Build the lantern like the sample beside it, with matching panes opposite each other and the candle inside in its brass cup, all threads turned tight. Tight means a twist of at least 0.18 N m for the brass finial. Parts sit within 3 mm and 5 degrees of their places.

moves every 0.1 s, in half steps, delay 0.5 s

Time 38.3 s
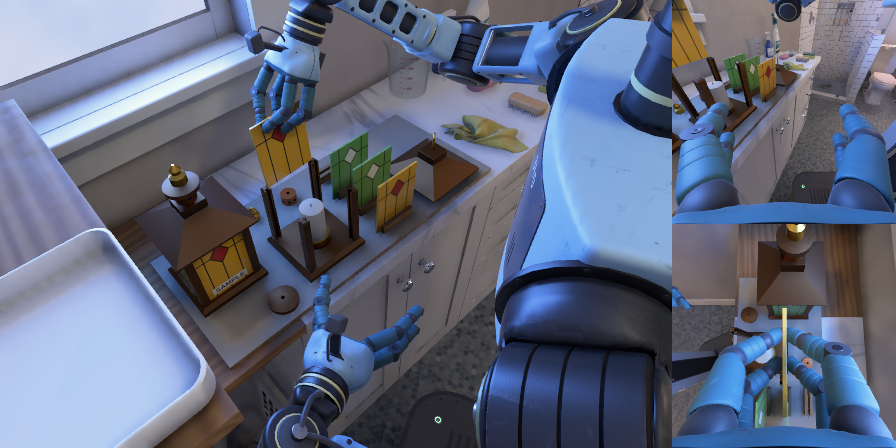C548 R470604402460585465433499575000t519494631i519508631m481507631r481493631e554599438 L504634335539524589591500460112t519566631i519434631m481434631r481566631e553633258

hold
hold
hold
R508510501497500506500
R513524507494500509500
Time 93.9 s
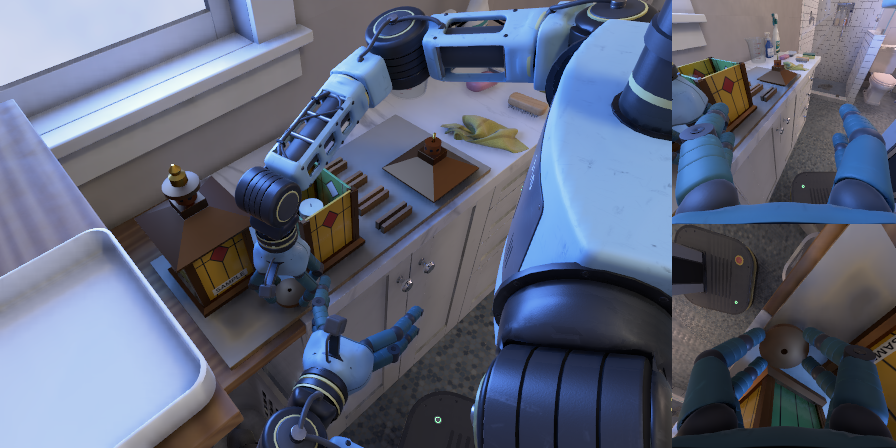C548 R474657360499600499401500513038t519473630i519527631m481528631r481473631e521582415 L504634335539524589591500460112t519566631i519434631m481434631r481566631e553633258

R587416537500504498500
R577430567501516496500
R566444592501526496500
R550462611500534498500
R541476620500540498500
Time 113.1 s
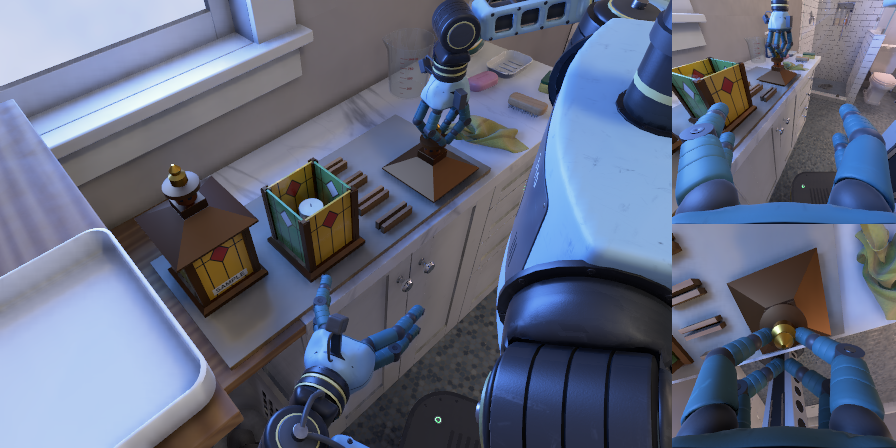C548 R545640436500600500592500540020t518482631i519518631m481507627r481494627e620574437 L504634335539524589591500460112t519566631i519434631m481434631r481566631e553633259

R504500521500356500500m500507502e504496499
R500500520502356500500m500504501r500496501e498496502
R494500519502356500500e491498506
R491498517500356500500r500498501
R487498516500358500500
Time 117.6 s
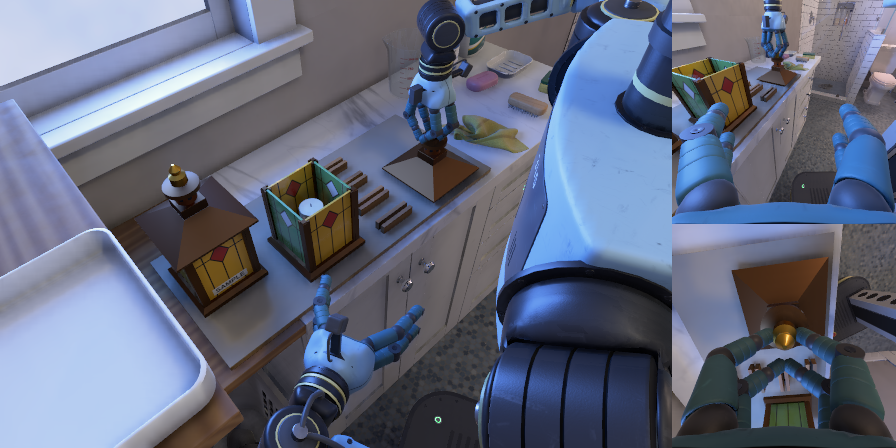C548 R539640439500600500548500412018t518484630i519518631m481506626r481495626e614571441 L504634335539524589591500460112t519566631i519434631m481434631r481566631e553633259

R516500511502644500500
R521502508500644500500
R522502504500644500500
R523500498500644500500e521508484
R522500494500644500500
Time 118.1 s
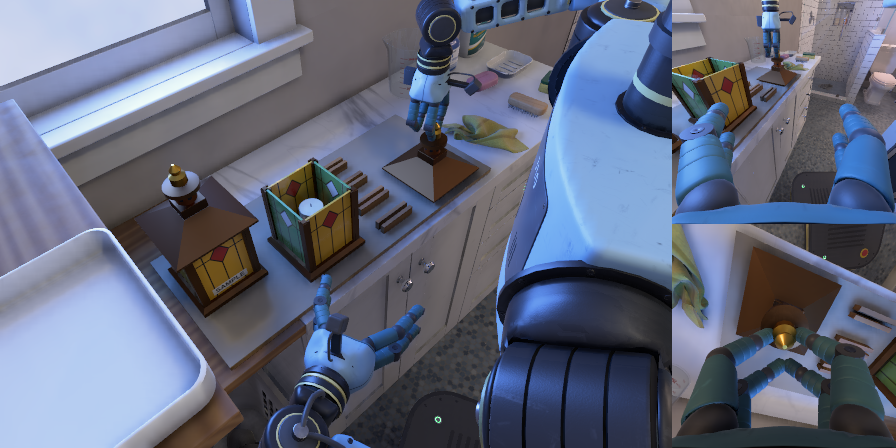C548 R539640444500600499444499417018t518484630i519518631m481506626r481495626e614571441 L505634335539524589591500460112t519566631i519434631m481434631r481566631e553633259

R520500490500644500500
R517502485500644500500
R514502482500644500500e514504488
R510500479500644500500e512508490
R506500479498644500500e505512493
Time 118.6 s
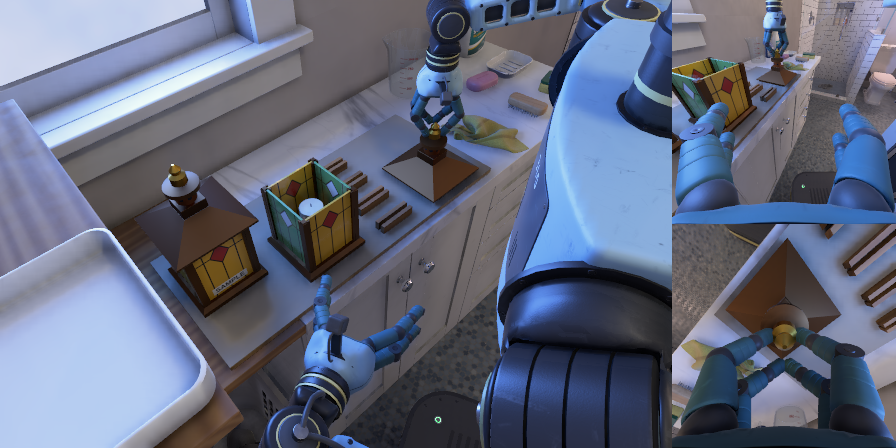C548 R544640445500600500401500512018t518484630i519518631m481506626r481495626e618572438 L504633335539524589591500460112t519566631i519434631m481434631r481566631e553633259

R502500478498644500500
R496502477498644500500
R492500478500642500500
R488500479500642500500e486502510
R485500483498636500500e484506511
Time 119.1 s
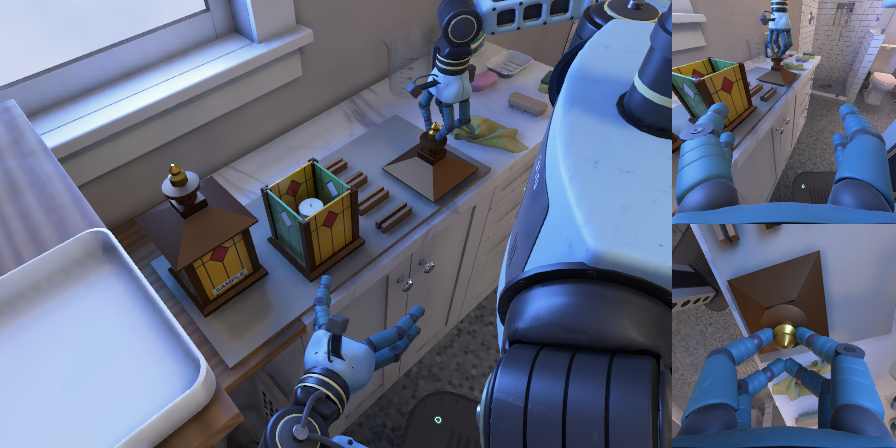C548 R547640442499600500476499597018t518484630i519518631m481506626r481495626e623573435 L504634335539524589591500460112t519566631i519434631m481434631r481566631e553633259

R490500488498596500500e488506508
R495500493
R499500496500516500500
hold
hold
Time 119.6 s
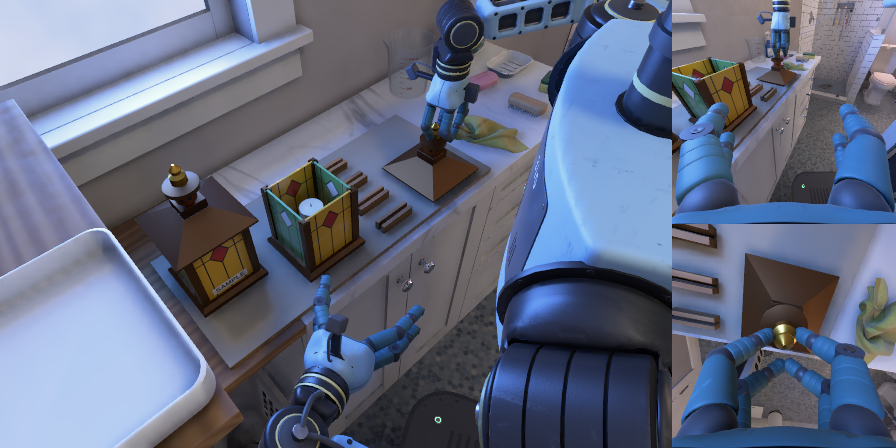C548 R546640438499600501568500574018t518484630i519518631m481506626r481495626e622573436 L504633335539524589591500460112t519566631i519434631m481434631r481566631e553633259

hold
R502498498t500515494i500476489m500486493r500513493
R502494498500492500500t500505498i500491497m500495498r500505498
R508494501500450500500t500499500i500501500m500501500r500499500
R513496507500404500500t500497500i500503500m500503500r500497500
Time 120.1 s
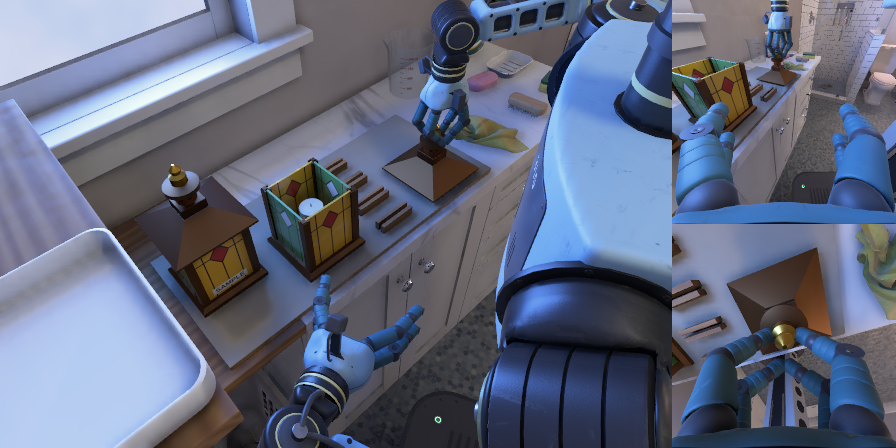C548 R545640437500600500592500539018t518484630i519518631m481506626r481495626e620574437 L504634335539524589591500460112t519566631i519434631m481434631r481566631e553633259

R516496511500372500500t500496500i500505500m500505500r500495500e519502487
R514496515502360500500t500493500i500507500m500512502r500487502
R509498518502358500500t500493500m500513503r500486503
R504500521500356500500t500497500i500502500m500512503r500487503
R500500522500356500500e498498502
R494500519500356500500m500505501r500495501e495500505
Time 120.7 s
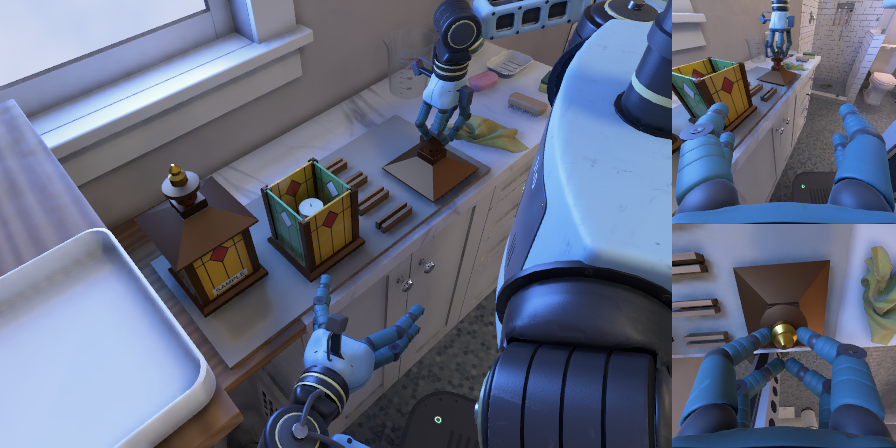C548 R546640438500600500572500569024t518480630i519521631m481508627r481493627e621573436 L504633335539524589591500460112t519566631i519434631m481434631r481566631e553633259

R490498519502356500500t500501501r500497501e488500508
R487498516502356500500m500502501e486494512
R482498511502356500500e479496514
R478498506500356500500e479496516
R477498502500358500500e477498516
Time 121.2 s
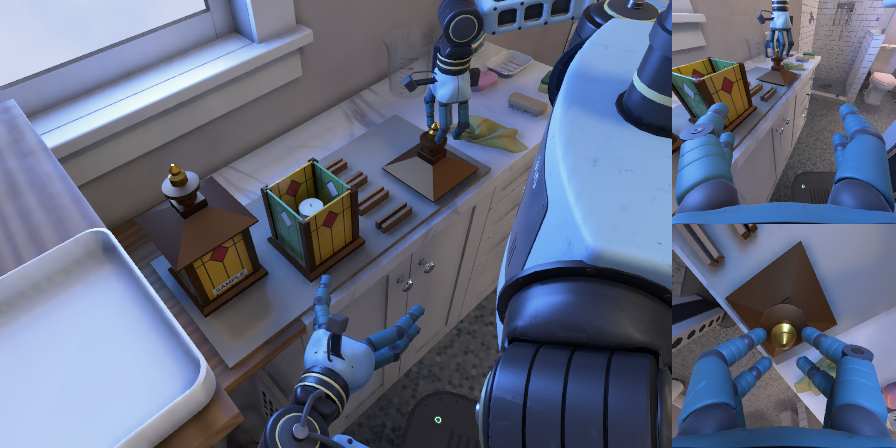C548 R547640442500600500472500596035t518475630i519526631m481523630r481477630e623573435 L504634335539524589591500460112t519566631i519434631m481434631r481566631e553633259

R478498498502358500500e477498514
R479498492502358500500e479500512
R480498488502356500500
R483498483502356500500
R486498479502356500500
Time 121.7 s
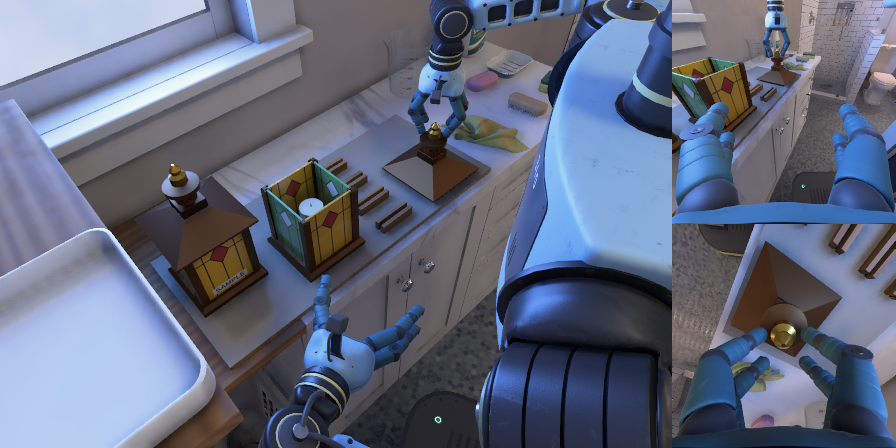C548 R544640446500600500402500519034t518475631i519525631m481525631r481475631e619572438 L504634335539524589591500460112t519566631i519434631m481434631r481566631e553633259

R492500476500356500500
R496500477500356498500
R501498476500358500500
R505498474502358500500e503504494
R510498478502358500500e509506494
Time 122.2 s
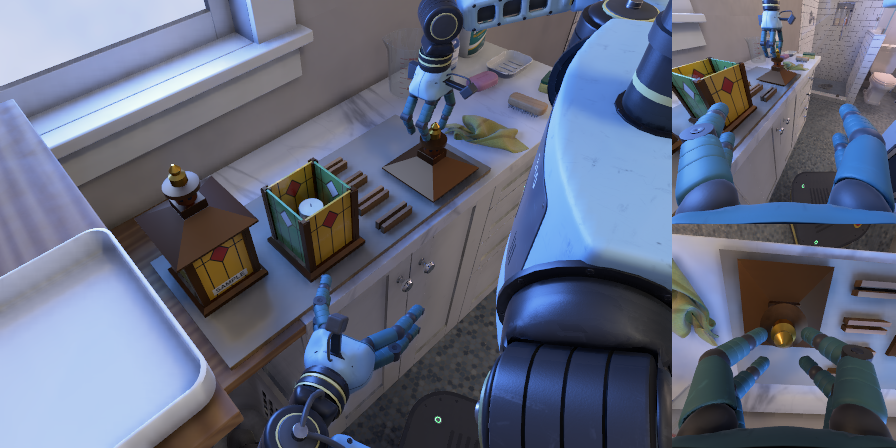C548 R539640444499600500438500421034t518475631i519525631m481525631r481475631e615572440 L504634335539524589591500460112t519566631i519434631m481434631r481566631e553633259

R514498478502356500500e512504492
R517498483500356500500e516498491
R519500485500364500500e518496489
R514500492500406500500e516500491
R507498495500452500500
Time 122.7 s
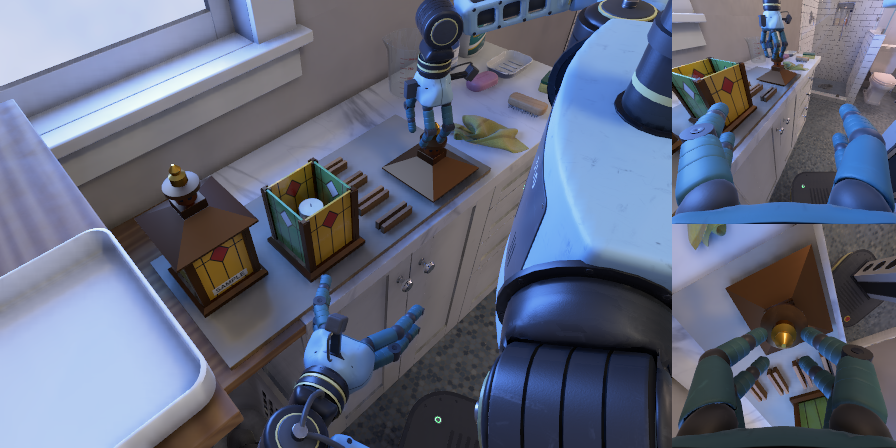C548 R539640439500600500542500409034t518475631i519525631m481525631r481475631e614571441 L504634335539524589591500460112t519566631i519434631m481434631r481566631e553633259

R503498496
hold
hold
R502500498t500507500i500494500m500494500r500506500
Rt500503499i500497499m500497499r500503499
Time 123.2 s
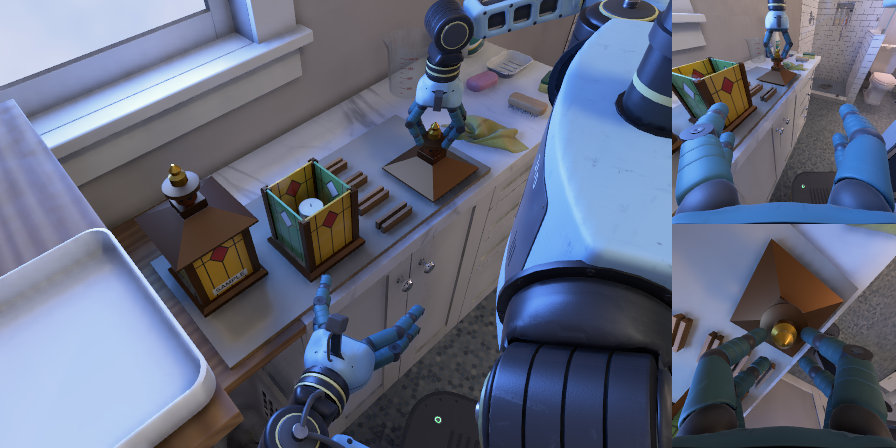C548 R542640436499600500598501482034t518475631i519525631m481525631r481475631e617571439 L504633335539524589591500460112t519566631i519434631m481434631r481566631e553633259

Rt500510497i500486496m500486496r500514496
R500500498t500506500i500495500m500495500r500505500
Rt500499501
Ri500503501m500499502r500501502
Rt500503499i500498500m500499500r500500501
R500500498500508500500t500512496i500486495m500487495r500512495
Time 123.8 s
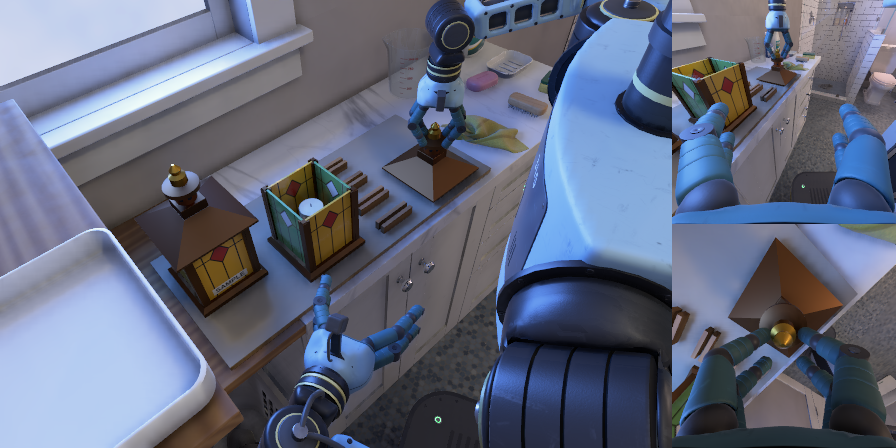C548 R542640436499600500599500483024t518480631i519520630m481520630r481480630e617571439 L504634335539524589591500460112t519566631i519434631m481434631r481566631e553633259

R494502501500548500500t500520492i500474488m500477488r500523488
R487502504500594500500t500522490i500470485m500473485r500527485
R484502509500628500500i500471485m500482489r500519489
R483500513500640500500t501521491i500470485m500482490
R489500516500644500500e487504506
R492500519500644500500e491506504
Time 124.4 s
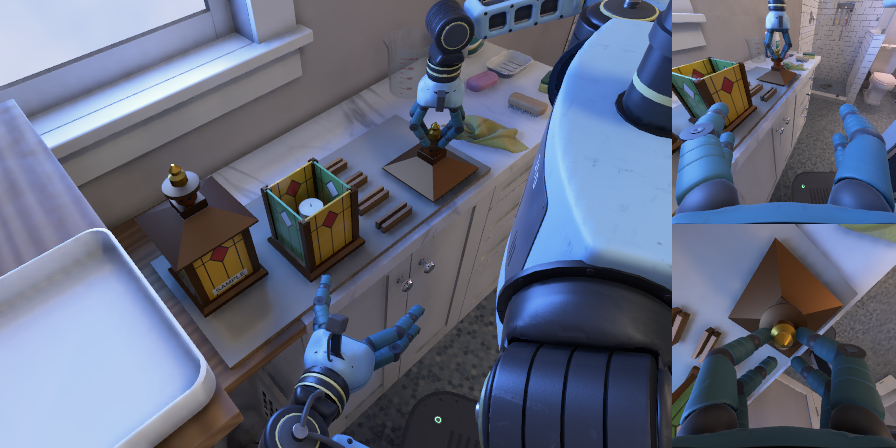C548 R542640436499600500598500482021t518482631i519518631m481514630r481486630e617571439 L504634335539524589591500460112t519566631i519434631m481434631r481566631e553633259

R498500520500644500500e496506501
R502500521500644500500e500502500
R508500520500644500500e505500497
R511500518500644500500e511502494
R515500515500644500500e516506491
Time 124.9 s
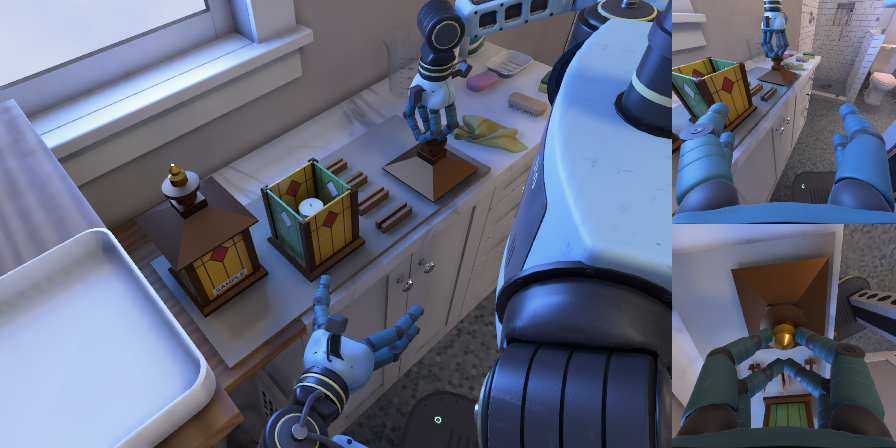C548 R539641439500600500549500413018t519483630i519517630m481505627r481495626e614571441 L504634335539524589591500460112t519566631i519434631m481434631r481566631e553633259

R518500512502642500500
R521500506502642500500
R524500502500644500500
R523500496500644500500
R524500492500644500500e521506484
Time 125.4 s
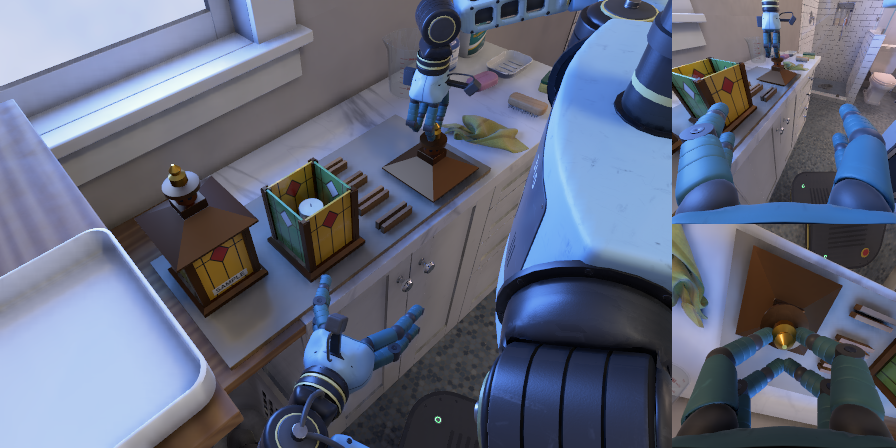C548 R539641444500600500444500417018t519484630i519517630m481505627r481495627e614571441 L504634335539524589591500460112t519566631i519434631m481434631r481566631e553633259

R521500488500642500500e523508484
R517500483500644500500e521506486
R514500480500644500500e514504488
R510500478500644500500e512506490
R506500477500644500500e507506493
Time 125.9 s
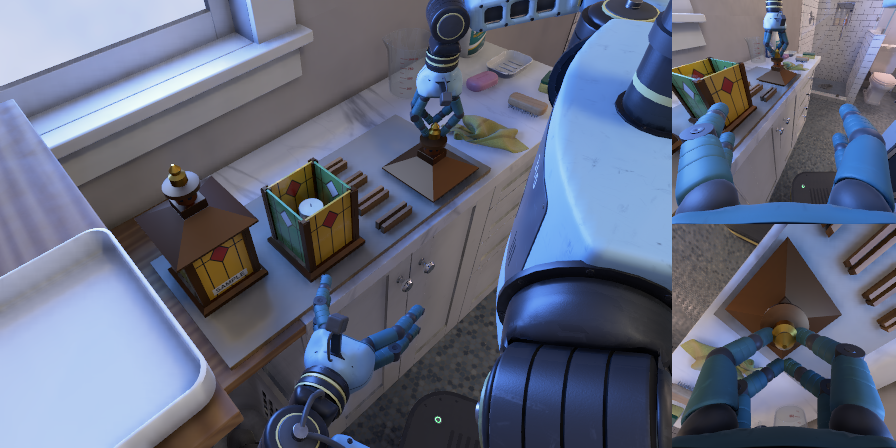C548 R544641446500600500401500512018t519484630i519517630m481505627r481495627e618572438 L504634335539524589591500460112t519566631i519434631m481434631r481566631e553633259

R501500476500644500500i501471485m500484490r500517490e502502498
R496500477500644500500e498502502
R492500478500644500500e493506505
R487500481500644500500e490508508
R485500485500636500500
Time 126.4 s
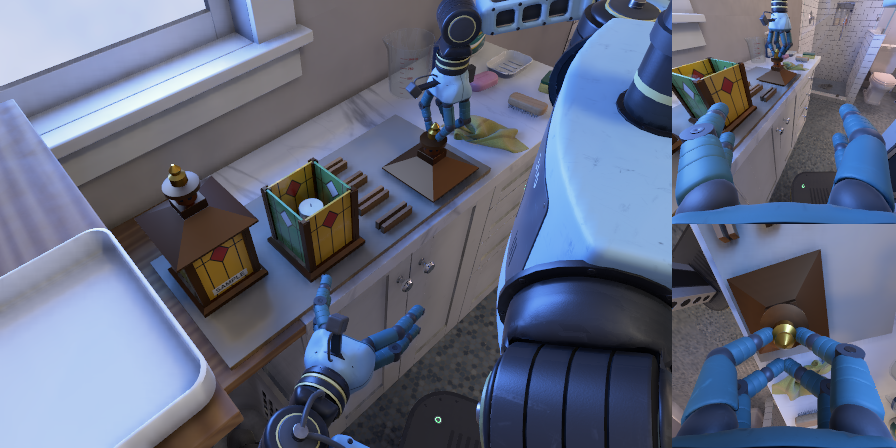C548 R548641442500600500476500597018t519484630i519517630m481505627r481495627e623573435 L504634335539524589591500460112t519566631i519434631m481434631r481566631e553633259

R490500490500594500500
R495500495500548500500
Ri501470484m500483490
Ri501470484
Rt499520492i501470485
